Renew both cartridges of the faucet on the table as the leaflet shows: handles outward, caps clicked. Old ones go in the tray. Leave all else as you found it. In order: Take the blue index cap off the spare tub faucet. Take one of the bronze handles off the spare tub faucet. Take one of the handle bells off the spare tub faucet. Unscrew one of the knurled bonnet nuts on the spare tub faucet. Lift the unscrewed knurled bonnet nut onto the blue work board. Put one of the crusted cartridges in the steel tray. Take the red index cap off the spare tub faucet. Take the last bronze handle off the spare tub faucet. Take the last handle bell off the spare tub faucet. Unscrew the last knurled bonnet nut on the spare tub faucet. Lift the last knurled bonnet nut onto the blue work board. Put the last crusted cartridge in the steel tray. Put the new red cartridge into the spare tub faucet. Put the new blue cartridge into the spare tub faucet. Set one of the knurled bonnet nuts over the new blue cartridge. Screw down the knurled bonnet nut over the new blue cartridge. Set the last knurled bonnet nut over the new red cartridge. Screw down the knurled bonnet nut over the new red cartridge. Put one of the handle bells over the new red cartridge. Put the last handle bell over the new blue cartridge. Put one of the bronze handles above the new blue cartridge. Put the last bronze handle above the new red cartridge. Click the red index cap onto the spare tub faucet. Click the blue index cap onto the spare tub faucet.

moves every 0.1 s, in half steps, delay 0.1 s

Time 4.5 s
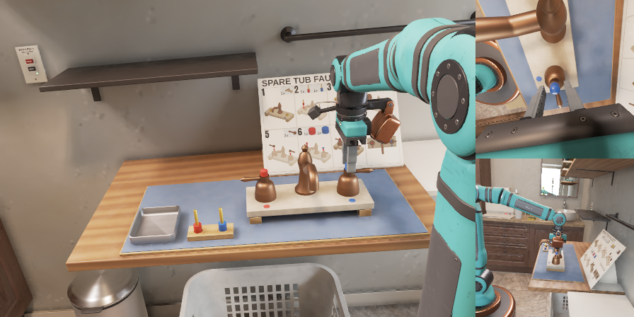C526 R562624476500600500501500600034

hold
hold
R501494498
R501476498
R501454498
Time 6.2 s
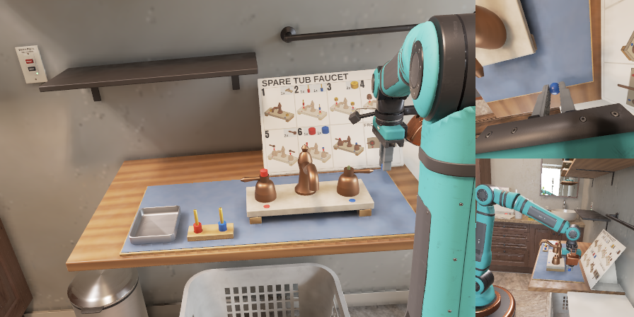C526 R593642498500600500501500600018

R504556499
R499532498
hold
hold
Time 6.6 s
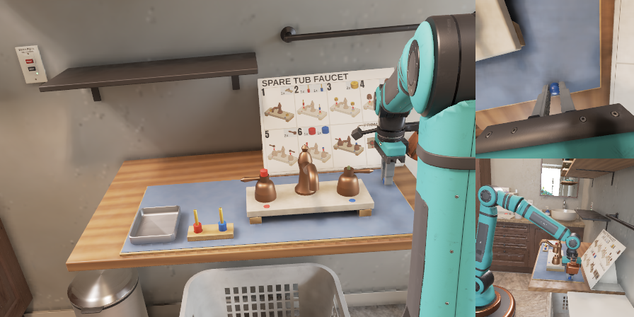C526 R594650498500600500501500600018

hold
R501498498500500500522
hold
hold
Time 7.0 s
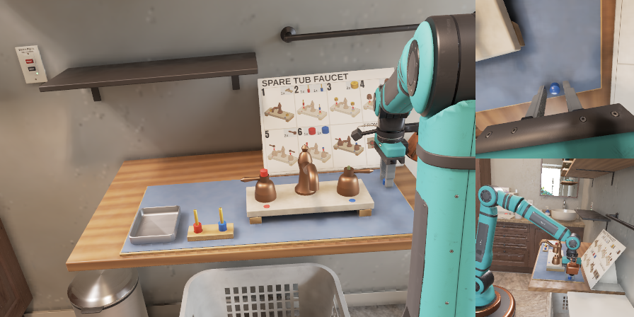C526 R594650498500600500501500600040

hold
R499494498
R499478498
R495454497
R486422490
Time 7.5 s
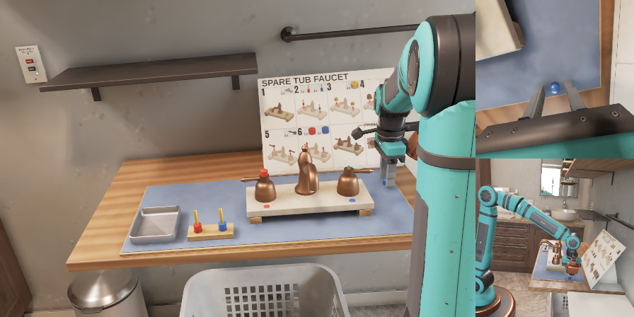C526 R594647498500600500501500600040

R472398482
R451388466
R430394452
R413412439
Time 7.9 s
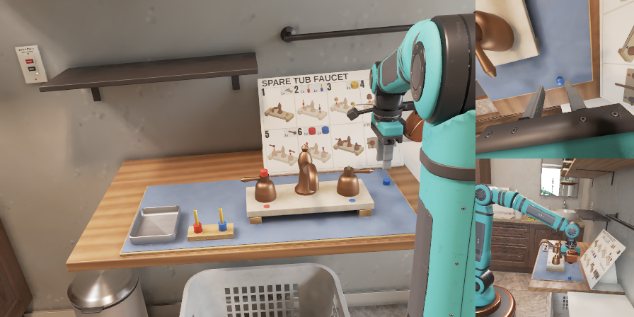C526 R587629493501600500501500600040

R400430432
R397454429
R398472431
R417492445
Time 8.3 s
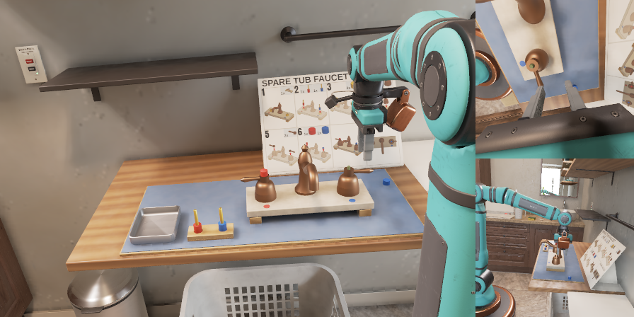C526 R569620481501600500501500600040

R442506460
R468510479
hold
hold
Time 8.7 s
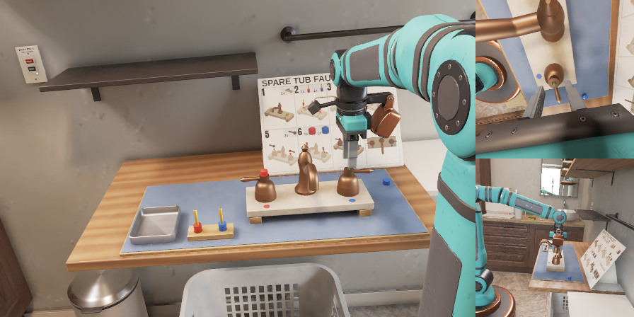C526 R562621476501600500501500600040

hold
R501512496
R501528498
R501538498
R501538498
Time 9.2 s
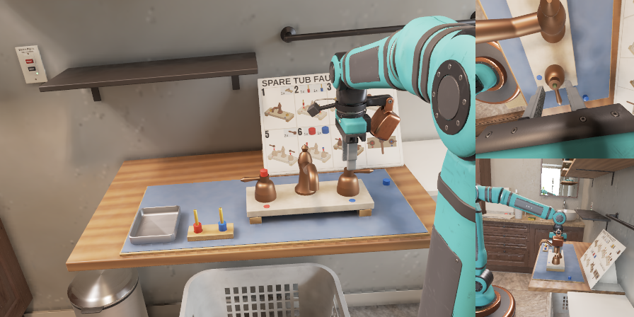C526 R562624476500600500501500600040

R501524498
hold
hold
hold
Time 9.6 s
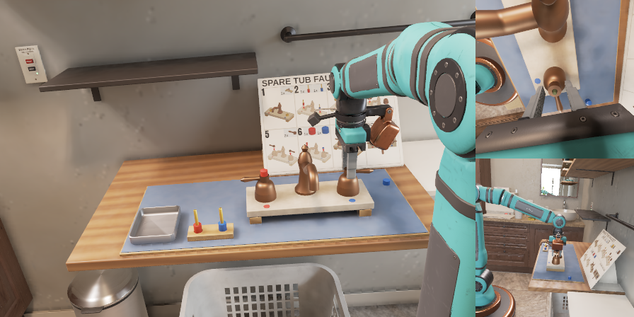C526 R562628476500600500501500600040

R499498498500500500460
hold
hold
R501498498
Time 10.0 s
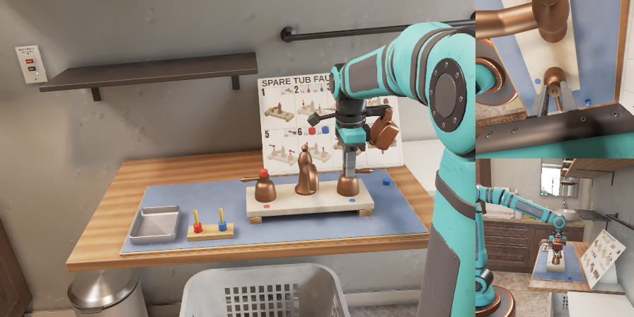C526 R562628476500600500501500600023

R501496498
R501480498
R501460498
R501438498
R502432501
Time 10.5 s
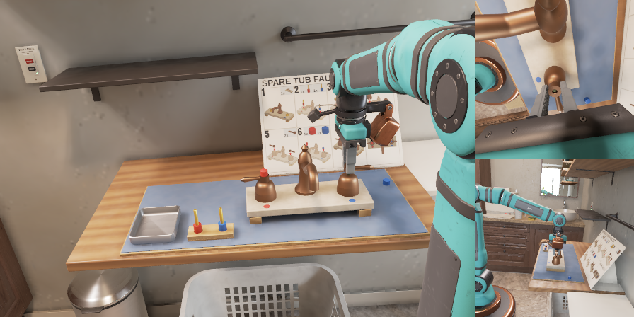C526 R562623476500600500501500600023

R519452507
R537488516
R561532527
R575562537
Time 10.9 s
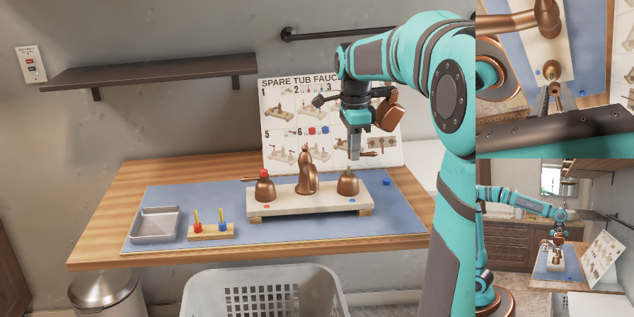C526 R567619479500600500501500600023

R583584539
R579594536
R567598528
R548596521
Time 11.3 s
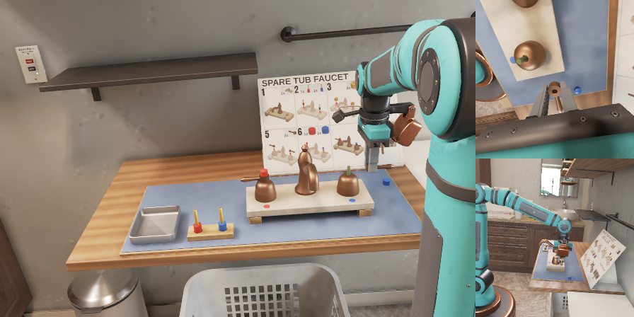C526 R581635486500600499501501600023

R528586512
R511570505
R502546499502500501500
R499526498
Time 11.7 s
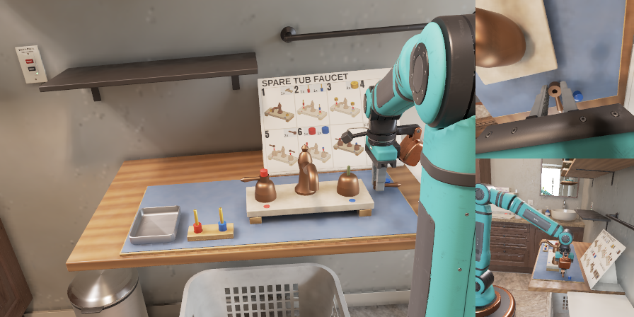C526 R584649487500600500501500600023

R499510498
hold
hold
R498500499500500500540
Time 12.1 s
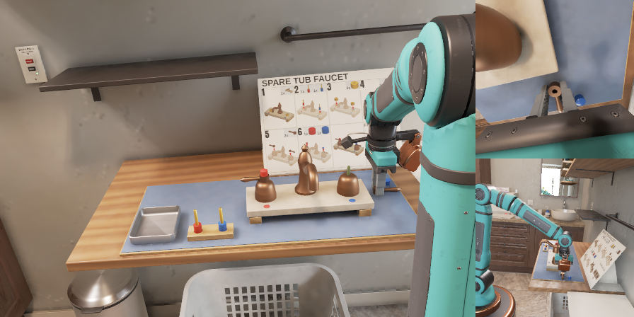C526 R584650487500600500501500600023

R498500499500500500540
R498500499500500500540
R501498498500500500528
hold
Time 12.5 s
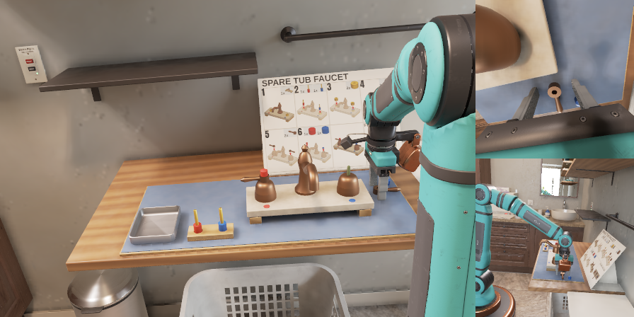C526 R584651487500600500501500600074

hold
R499494498
R499478498500502500500
R497454497500504500500
R486422492500514500500
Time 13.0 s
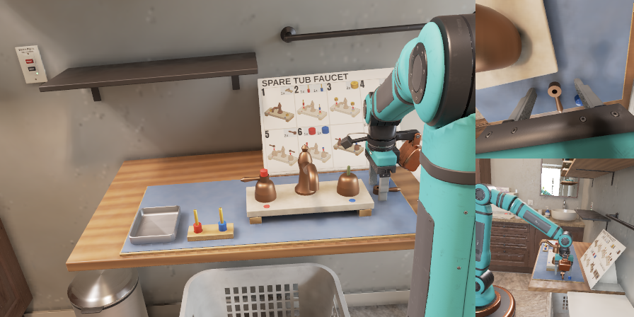C526 R584649487500600500501500600074

R471398486500522500500
R449388474500530500500
R431392465500534500500
R416408457500534500500
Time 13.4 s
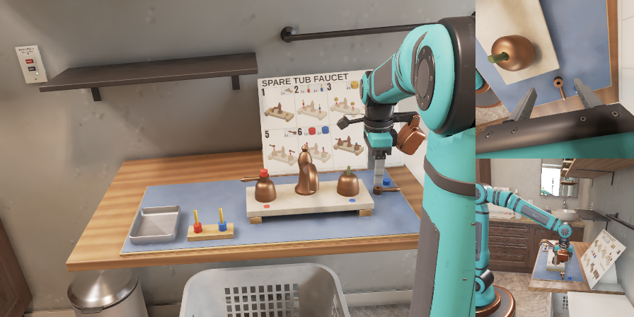C526 R579632484500600500515500599074

R412428456500532500500
R423458463499524502500
R443484472499516502500
R467500483499508502500
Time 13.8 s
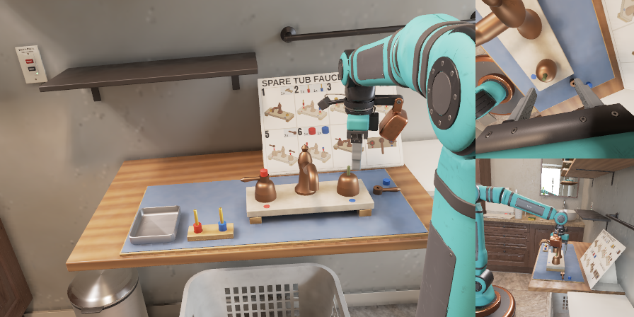C526 R564621477500600500533499595074

hold
hold
hold
R501518498
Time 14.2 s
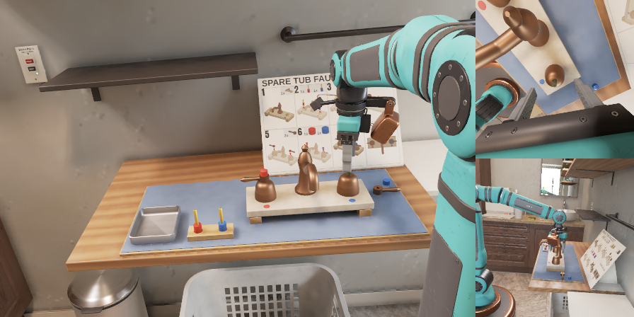C526 R562621476500600500535500594074

R501540498
R501566498
R500578500
R501576498
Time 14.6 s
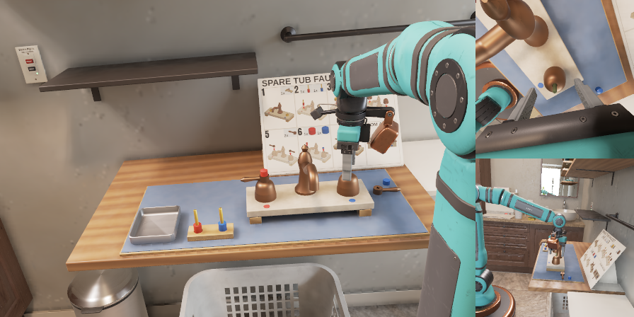C526 R562631476500600500535500594074

R501562498
R499536498
R499514498
hold
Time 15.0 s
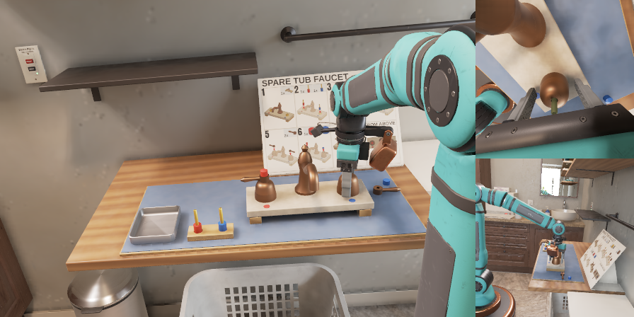C526 R562639476500600500535500594074

hold
hold
R500498500500500500460
R500498500500500500460
R501498498500500500460
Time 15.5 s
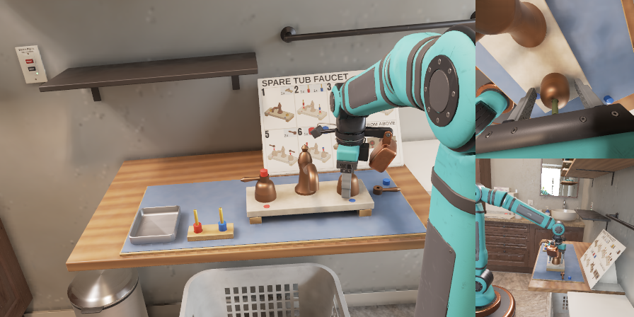C526 R562639476500600500535500594060

R501498498500500500490
R501494498500500500490
R501478498500500500490
R501456498
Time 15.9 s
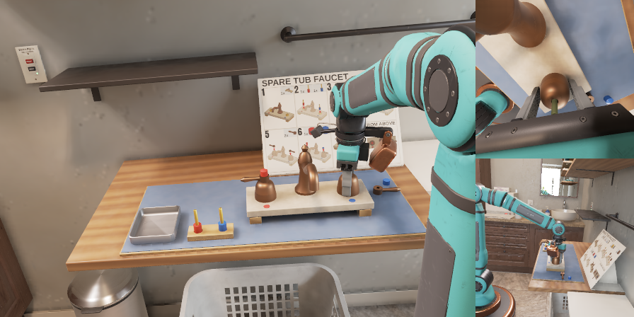C526 R562639476500600500535500594055

R501430498
R501414498
R501408498
R502414499
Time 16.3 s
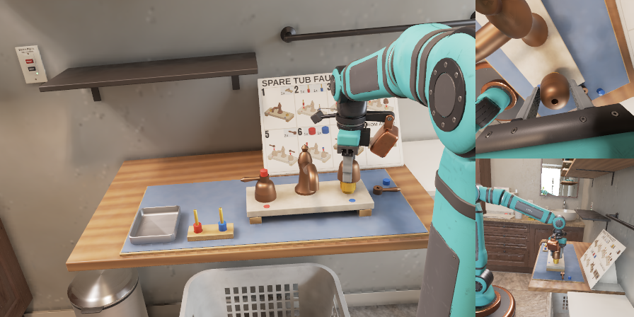C526 R562626476500600500535500594055

R518434494500502500500
R538460489500506500500
R571498482500510500500
R596532474500514500500
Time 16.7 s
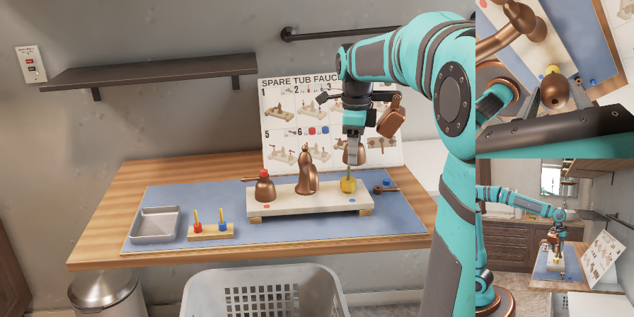C526 R568618475500600500538500593055

R607566473500516500500
R600586473501518498500
R578606479499518498500
R554614483499516498500
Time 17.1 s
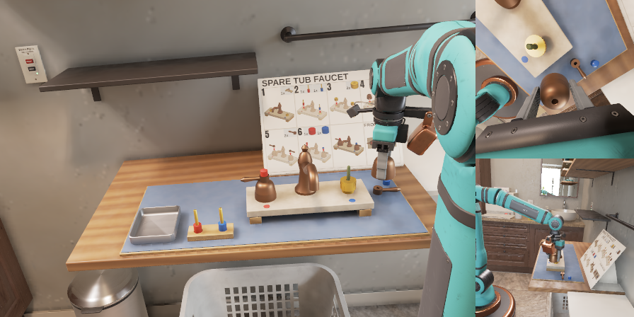C526 R585632471499600500547500588055

R529604491
R512584495
R503554497
R499528498
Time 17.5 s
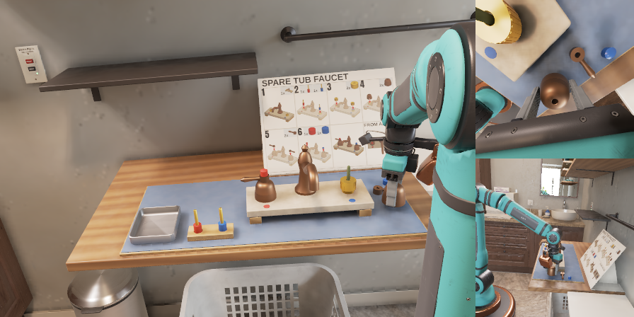C526 R589648470500600499550501586055

R499510498
hold
hold
R501500498500500500519
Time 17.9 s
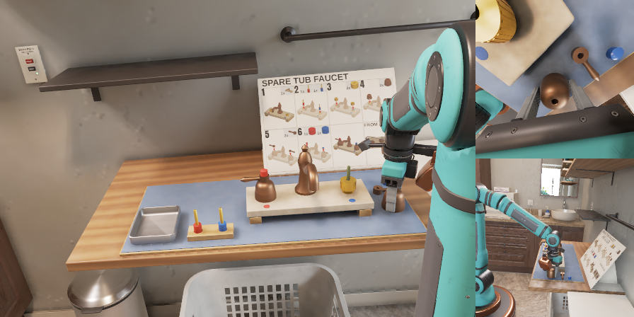C526 R589649470500600500550500586055

hold
hold
hold
R498486499
R498464499
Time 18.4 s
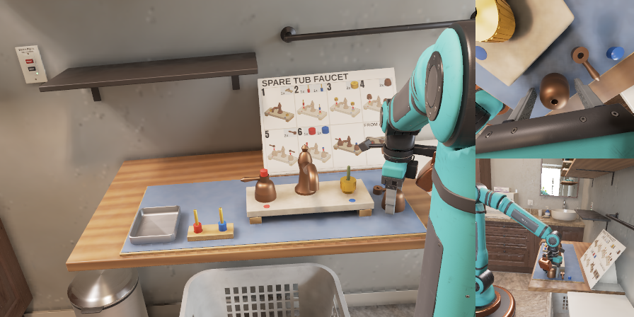C526 R589650470500600500550500586074

R496436499502506501500
R490410499500514500500
R470396504500532500500
R436392514500554500500
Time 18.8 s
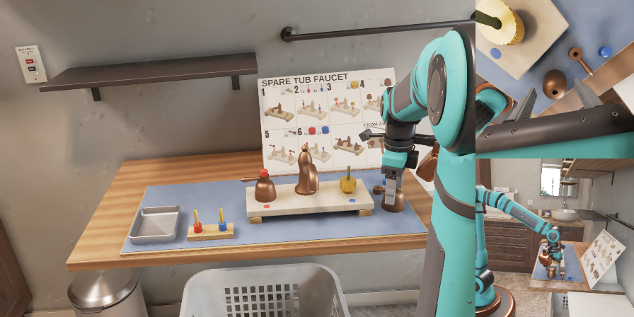C526 R588638470500600500555500584074

R405402522500572500500
R385420527500578500500
R389448526500568500500
R409478521499550502500
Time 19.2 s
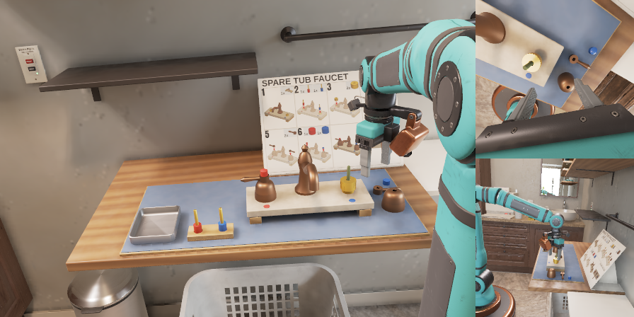C526 R572622474501600500584499554074

R441496513499532502500
R470504504
hold
hold
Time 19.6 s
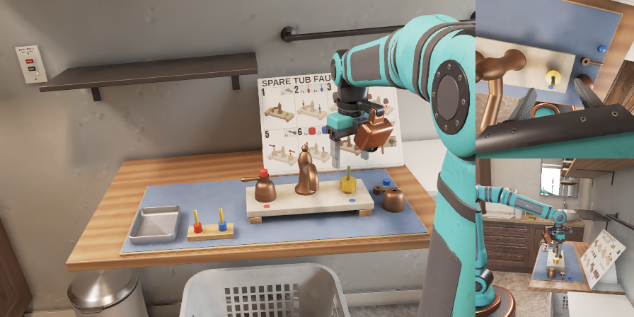C526 R562621476500600500593500537074

hold
R498514499500500500476
R498534499
R498558499
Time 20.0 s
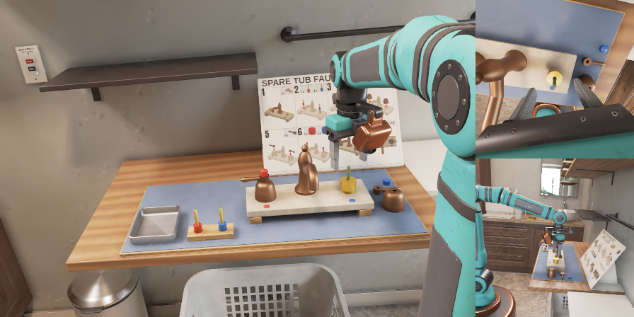C526 R562623476500600500593500537051

R501570498
R501566498
R501554498
R501530498
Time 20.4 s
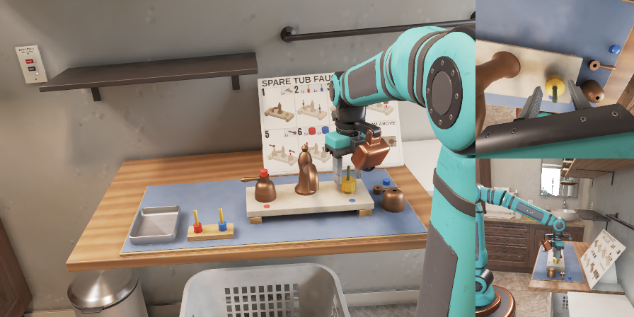C526 R562635476500600500593500537050

hold
R501500498502500501500
hold
hold
